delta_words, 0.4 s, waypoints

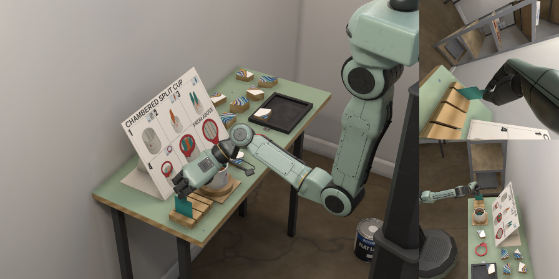R -108 1274 1440, -52 82 24, -62 -17 -77, 0, tips 20 47 149, 22 67 150, 8 52 89, -13 48 80. Camera 1390, -1 60 80, 100 2 0

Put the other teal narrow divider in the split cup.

R up 8t501512495i502488496m500500496r500500497
